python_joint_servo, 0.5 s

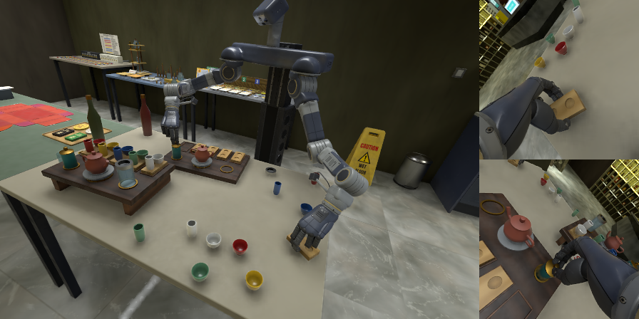R joints 64 66 -87 101 75 -59 -11, 488 -176 113, 1 5 -100, 70 71 4, 3, tips 15 38 124, 23 57 125, 6 55 125, -10 43 56, -22 42 51. L joints 59 46 -28 55 52 -75 -57, 527 508 20, 2 -1 -100, -95 31 -2, 47, tips 15 -15 125, 24 -77 126, 6 -77 126, -10 -40 66, -22 -39 59. Torso joints 574. Base. Camera 1042 604 560, -70 -51 -49, -62 78 9
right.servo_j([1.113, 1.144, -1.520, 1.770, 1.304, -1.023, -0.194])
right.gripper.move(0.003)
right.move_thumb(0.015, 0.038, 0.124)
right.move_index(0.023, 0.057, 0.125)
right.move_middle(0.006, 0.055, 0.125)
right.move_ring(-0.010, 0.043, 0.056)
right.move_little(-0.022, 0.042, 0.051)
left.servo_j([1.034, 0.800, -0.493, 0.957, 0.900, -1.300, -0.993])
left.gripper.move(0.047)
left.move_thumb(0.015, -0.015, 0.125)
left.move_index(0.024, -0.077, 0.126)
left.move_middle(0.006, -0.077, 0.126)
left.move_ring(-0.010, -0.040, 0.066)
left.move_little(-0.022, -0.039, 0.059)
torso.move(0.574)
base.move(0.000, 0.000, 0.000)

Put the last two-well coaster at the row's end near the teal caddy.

right.servo_j([1.114, 1.136, -1.527, 1.767, 1.296, -1.018, -0.198])
right.gripper.move(0.000)
right.move_thumb(0.016, 0.051, 0.120)
right.move_index(0.022, 0.050, 0.123)
right.move_middle(0.006, 0.049, 0.122)
right.move_little(-0.021, 0.041, 0.051)
left.servo_j([1.034, 0.800, -0.492, 0.956, 0.899, -1.300, -0.994])
left.gripper.move(0.031)
left.move_thumb(0.016, -0.029, 0.123)
left.move_index(0.023, -0.071, 0.125)
left.move_middle(0.006, -0.069, 0.123)
left.move_ring(-0.010, -0.040, 0.063)
left.move_little(-0.020, -0.039, 0.056)
